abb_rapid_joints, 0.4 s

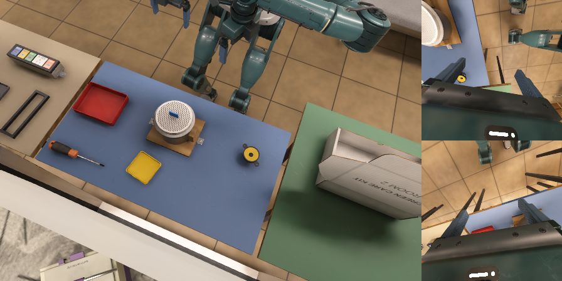R joints 98 43 -82 128 -77 97 -94, 328 -129 230, 0 0 -100, 0 100 0, 110. L joints 105 41 -85 118 -72 98 -25, 362 129 266, -1 0 -100, -97 25 1, 110. Torso joints 388. Base. Camera 913 309 903, -36 -14 -92, -49 87 5
T_ROB_R: MoveAbsJ [97.9,42.7,-82.3,127.7,-77.3,96.7,-93.8], vmax, fine, tool0;
T_ROB_R: g_MoveTo 110.0;
T_ROB_L: MoveAbsJ [105.2,40.8,-85.1,118.2,-72.2,97.7,-25.4], vmax, fine, tool0;
T_ROB_L: g_MoveTo 110.0;
Set_torso [387.9];
Set_base [0.0,0.0,0.0];

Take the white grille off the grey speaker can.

T_ROB_R: MoveAbsJ [97.8,42.5,-82.4,127.2,-77.4,96.7,-94.2], vmax, fine, tool0;
T_ROB_L: MoveAbsJ [105.1,40.8,-85.2,117.7,-72.3,97.8,-25.8], vmax, fine, tool0;
Set_base [6.8,0.0,0.6];
